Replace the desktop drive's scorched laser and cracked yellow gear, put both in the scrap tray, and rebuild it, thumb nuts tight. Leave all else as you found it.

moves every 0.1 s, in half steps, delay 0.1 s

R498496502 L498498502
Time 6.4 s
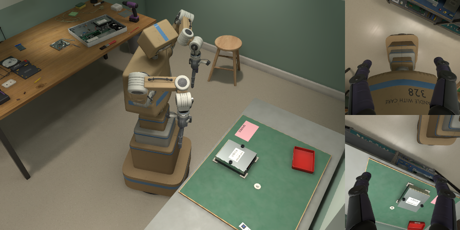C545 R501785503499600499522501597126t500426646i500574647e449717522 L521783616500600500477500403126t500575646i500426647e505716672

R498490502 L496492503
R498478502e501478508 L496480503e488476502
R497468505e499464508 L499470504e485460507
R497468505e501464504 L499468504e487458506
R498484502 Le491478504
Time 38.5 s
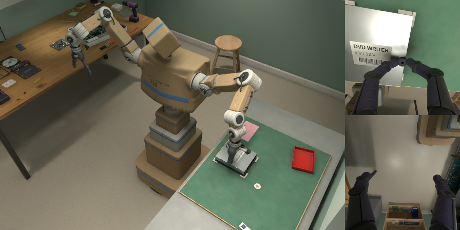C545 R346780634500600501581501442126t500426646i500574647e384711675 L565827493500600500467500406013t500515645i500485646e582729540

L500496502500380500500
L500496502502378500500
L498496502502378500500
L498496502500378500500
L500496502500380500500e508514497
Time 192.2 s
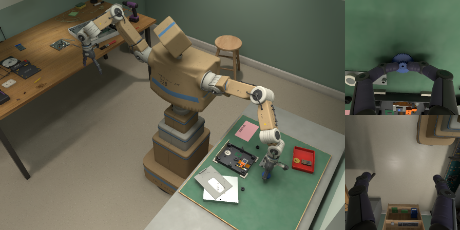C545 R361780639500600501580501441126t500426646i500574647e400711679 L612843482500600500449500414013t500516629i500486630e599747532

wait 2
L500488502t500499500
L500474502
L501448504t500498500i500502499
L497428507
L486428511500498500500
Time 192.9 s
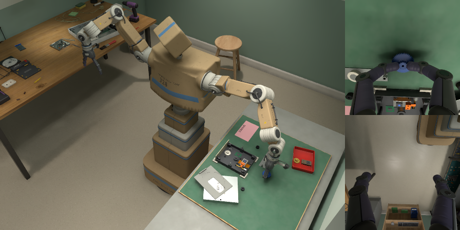C545 R361780638500600501580501441126t500426646i500574647e400711679 L612839482500600500449500414012t500515630i500486631e598744533

L469444520500496500500i500503499
L443470536500494500500
L421488549500492500500
L405496558502492502500
L401496560502490502500
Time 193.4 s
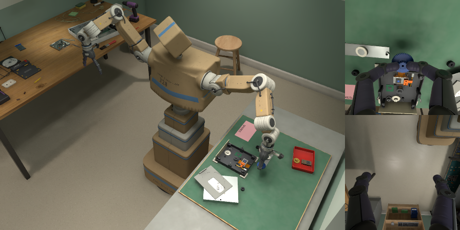C545 R361780639500600501580501441126t500426646i500574647e400711679 L601828488500600499452500412012t500515630i500487631e599734541

L397496563500490500500
L399496561500490500500
L399498561502490502500
L401498560502490502500
L412498552500492502500
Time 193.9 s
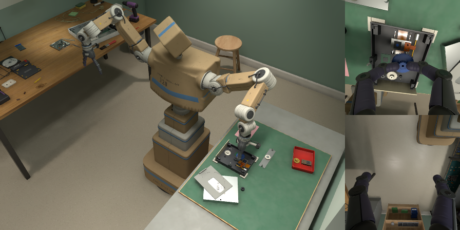C545 R361780639500600501580501441126t500426646i500574647e400711679 L576827503501600499460500408012t500515630i500487631e601731545

L428500543501494504500
L454510528503496504500
L478520516
L495532505
L498536502
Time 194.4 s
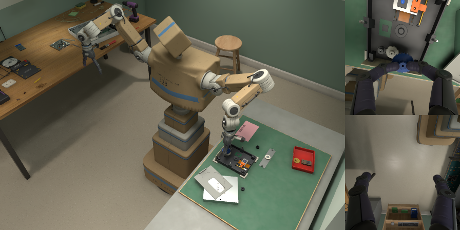C545 R361780639500600501581501441126t500426646i500574647e400711679 L561829512500600500464500407012t500515630i500487631e598732542

L500528502
L500514502
L500504502
hold
hold
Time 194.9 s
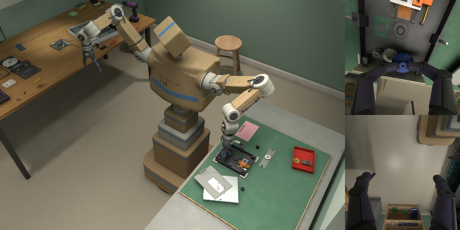C545 R361780639500600501580501441126t500426646i500574647e400711679 L560836512500600500464500407012t500515630i500487631e599736538

hold
hold
L502496502
hold
L502498502
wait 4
L501500504
L501502504
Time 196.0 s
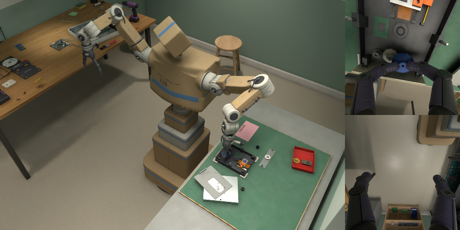C545 R361780639500600501580501441126t500426646i500574647e400711679 L561836512500600500464500407012t500515630i500487631e599736538

L503504504
L502506502
L500508502
L500508502
L500506502
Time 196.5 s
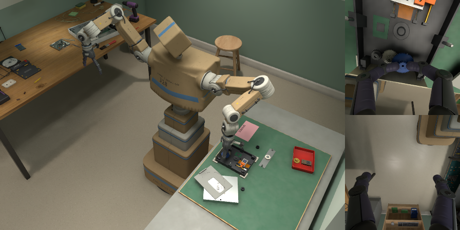C545 R361780639500600501580501441126t500426646i500574647e400711679 L561838513500600500464500407012t500515630i500487631e599737538

L500506502
L500508502
hold
hold
L500498502
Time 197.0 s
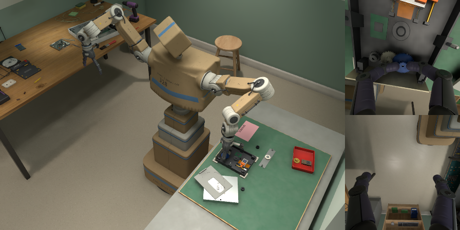C545 R361780639500600501581501441126t500426646i500574647e400711679 L561840513500600500464500407012t500515630i500487631e599739537

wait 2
Li500501500
Lt500500501i500501500
Lt500502500i500498500
Lt500504500i500496500
hold
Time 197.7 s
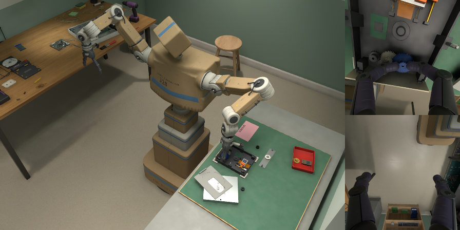C545 R361780639500600501580501441126t500426646i500574647e400711679 L561840513500600500464500407013t500516630i500486631e599739537

hold
Lt500502500i500498500
Lt500501500i500498500
L502484502
L502460502t500499500
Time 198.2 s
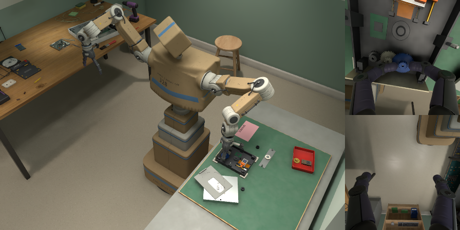C545 R361780639500600501580501441126t500426646i500574647e400711679 L561840513500600500464500407020t500520630i500483630e599739536

L500442502
L501440504
L495458493500502500500
L485478472500510500500
L470492446500520500500
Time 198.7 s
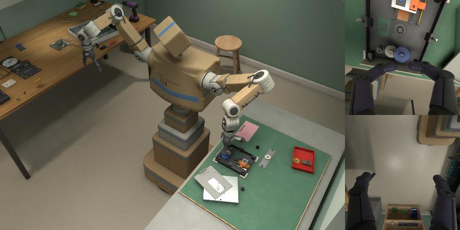C545 R361780639500600501580501441126t500426646i500574647e400711679 L560829511500600500463500407020t500519630i500482630e599732542

L456498423500530500500
L447498408500536500500
L444498402500538500500
L442496401498538500500
L442496401496538503500e406518450
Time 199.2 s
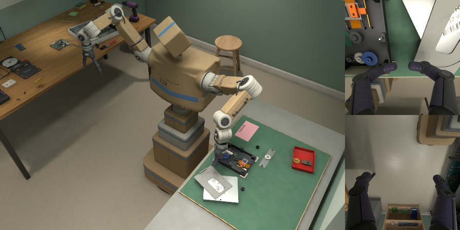C545 R361780639500600501581501441126t500426646i500574647e400711679 L548829490501600502439502421020t500519630i500482630e580730529

L447496410496536503500e421532455
L459500430498528502500e435534465
L474500454498518500500e451524478
L488498480496508501500
L499498494
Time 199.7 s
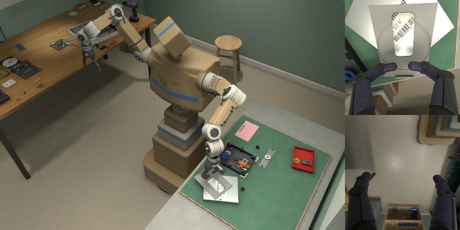C545 R361780639500600501581501441126t500426646i500574647e400711679 L536829472500600501422501438020t500519630i500482630e561736520

L502498502
hold
hold
Lt500506500i500494500
Lt500515503i500482506
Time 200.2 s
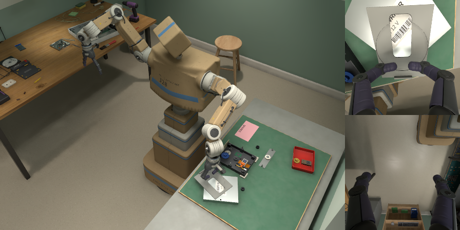C545 R361780639500600501580501441126t500426646i500574647e400711679 L536829472500600500421500438020t500519630i500482630e561736519

Lt500519510i500476515
Lt500531515i500466515
Lt500534512i500461509
Lt500529506i500472503
Lt500520501i500483500
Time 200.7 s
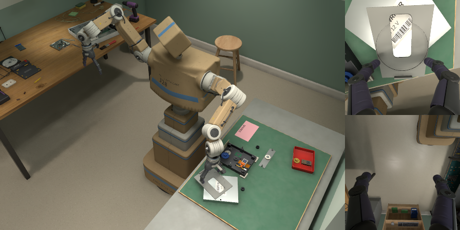C545 R361780639500600501580501441126t500426646i500574647e400711679 L536829472500600500421500438105t500559646i500438647e561736519

L500496502500502500500
hold
L500498502500500500500
L502500502
L502514502
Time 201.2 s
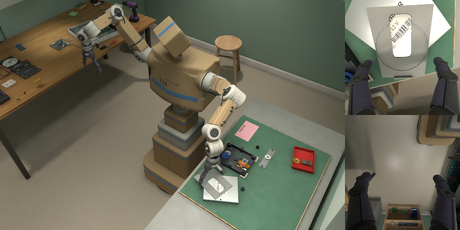C545 R361780639500600501581501441126t500426646i500574647e400711679 L536829472500600500421500438126t500574646i500427647e561736519

L502528502
L500528502
L500520502
hold
hold
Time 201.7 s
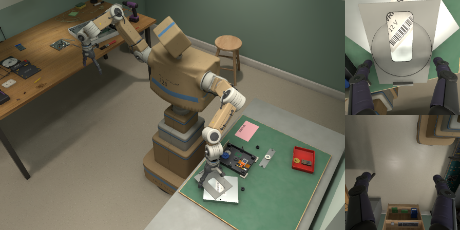C545 R361780639500600501580501441126t500426646i500574647e400711679 L536835471500600500421500438126t500573646i500427647e561739518

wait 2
Lt500488500i500511500
hold
Lt500491500i500508500
Lt500499502i500506503
Lt500493504i500518506
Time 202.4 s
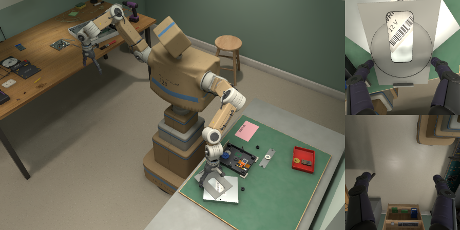C545 R361780639500600501580501441126t500426646i500574647e400711679 L536835471500600500421500438118t500566646i500432646e561739518

Lt500485504i500529506
L503492504t500483503i500526504
L502480502t500481503i500526503
L500458502
L500434502
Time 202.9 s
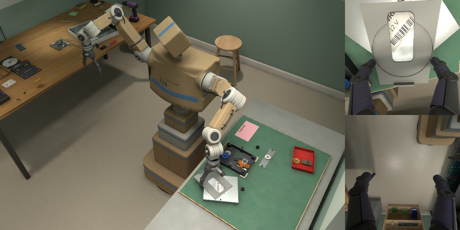C545 R361780639500600501581501441126t500426646i500574647e400711679 L537834472500600500421500438116t500567647i500435648e561739518

L508434513500498500500e509476515
L523456526500494500500e531484515
L543480549500490500500e560490520
L563492570502486500500
L574496584502484500500
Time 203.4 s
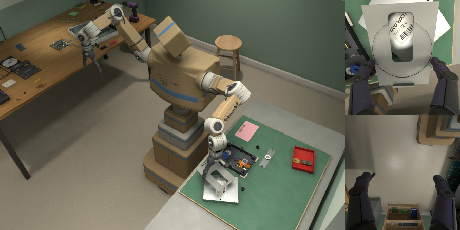C545 R361780639500600501581501441126t500426646i500574647e400711679 L541822476500600500424499435116t500567647i500434648e569733523

L579498588502484500500
L579498592502482500500e599512556
L577498590502482498500e588510562
L574498586502484498500e571498567
L567498578502486498500e556494565
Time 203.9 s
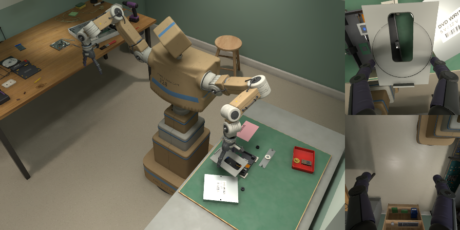C545 R361780639500600501580501441126t500426646i500574647e400711679 L558822495499600500433499426116t500567647i500434648e596735537

L551498560502488500500
L529498536
L513508516
L505526505502498498500
L503534504
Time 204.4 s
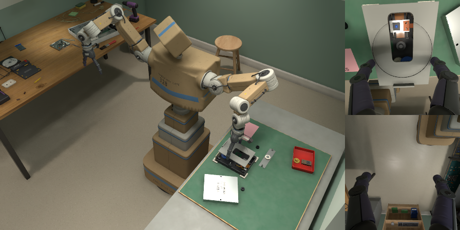C545 R361780639500600501580501441126t500426646i500574647e400711679 L571823509499600500440499420116t500567647i500434648e606735548

L503528504
L501514504
L500504502
hold
hold
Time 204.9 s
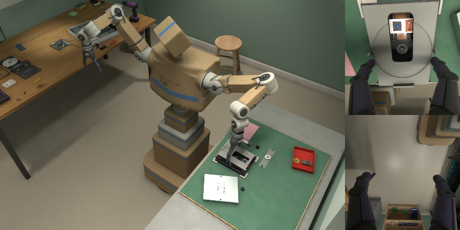C545 R361780639500600501581501441126t500426646i500574647e400711679 L571829510500600500441500420116t500567647i500434648e606738545

hold
L500498502500502500500
L498500502500504500500
L498502502500506500500
L498504502
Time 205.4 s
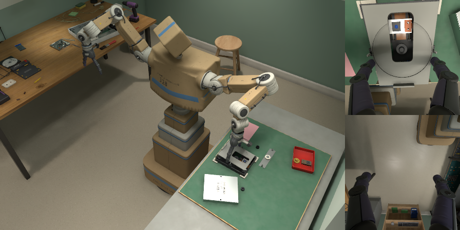C545 R361780639500600501580501441126t500426646i500574647e400711679 L571829509500600500439500420116t500567647i500434648e606738545

L500508502
L500508502
L500508502
L500508502
L500508502
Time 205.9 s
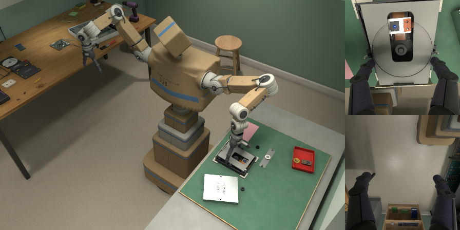C545 R361780639500600501580501441126t500426646i500574647e400711679 L571832509500600501438500421116t500567647i500434648e606740544

L500508502
L500496502
hold
hold
hold
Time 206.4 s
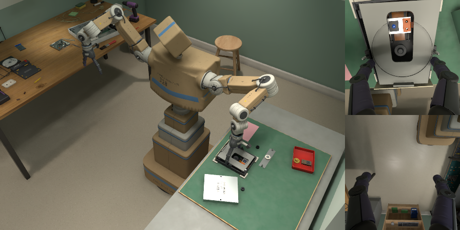C545 R361780639500600501580501441126t500426646i500574647e400711679 L571832509500600500438500421116t500567647i500434648e606740544

hold
hold
L501492504
L501488504
L500488502
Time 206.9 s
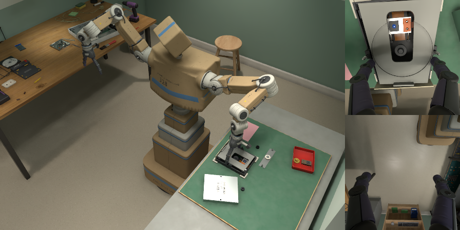C545 R361780639500600501580501441126t500426646i500574647e400711679 L571832509500600500438500421116t500567647i500434648e606740544

hold
hold
hold
L503498504500498500500
L503500506500496500500
L503502506498494500500
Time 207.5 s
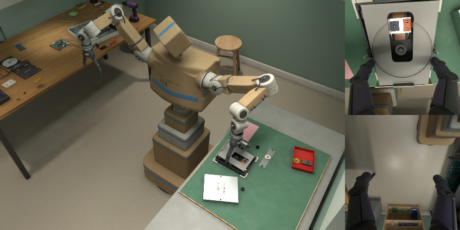C545 R361780639500600501581501441126t500426646i500574647e400711679 L571831510500600501438500421116t500567647i500434648e606740544

L503504504
L502506502
L500506502
L500506502
L500506502
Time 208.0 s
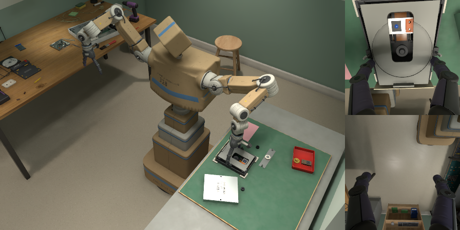C545 R361780639500600501580501441126t500426646i500574647e400711679 L571833510500600500441500420116t500567647i500434648e607741544

L500504502
hold
hold
L500500502500500500500t500491502i500513503
Lt500499500i500500501
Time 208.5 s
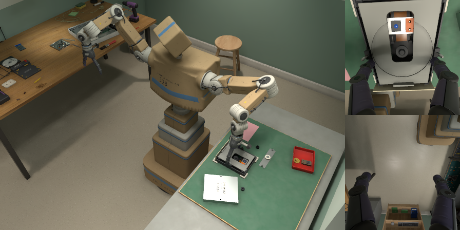C545 R361780639500600501580501441126t500426646i500574647e400711679 L571834510500600500441500420116t500567647i500434648e607741544

Lt500502500i500498500
Lt500503500i500497500
Lt500503500
hold
L503488504
L503470504i500499500
L500458502t500502500
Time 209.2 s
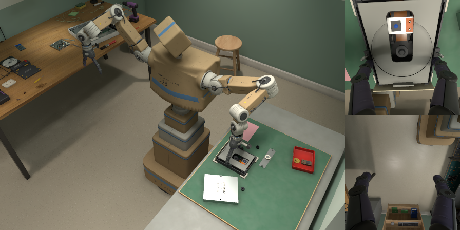C545 R361780639500600501581501441126t500426646i500574647e400711679 L571834510500600500441500420124t500571647i500430648e607741544

L500454502i500499499
L500466502t500502499i500499499
L500480502
Li500498499
hold
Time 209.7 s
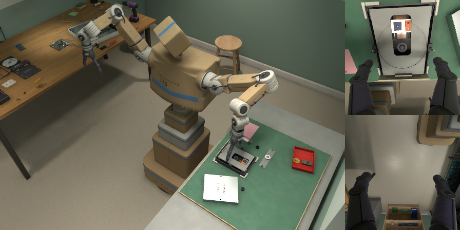C545 R361780639500600501580501441126t500426646i500574647e400711679 L571825510500600500441500420126t500573646i500429647e606736547

hold
L523498502500480500500t500488500i500512500
L547496502500460500500
L569496502500438500500t500489500i500511500
L582498502500424500500t500493500i500510500
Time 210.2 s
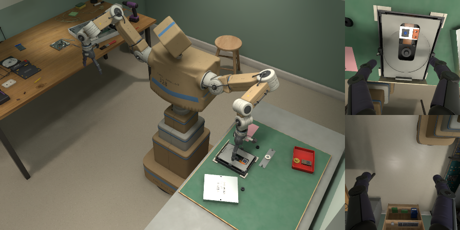C545 R361780639500600501581501441126t500426646i500574647e400711679 L577825510500600500456500410107t500562646i500439647e608736549

L588498503500418498500t500494500i500511500
L592496502500416498500t500495500i500511500
L592496502500416498500t500495499i500511499
L590498502500416498500t500493500i500511494
L590498504500416498500t500492500i500512490
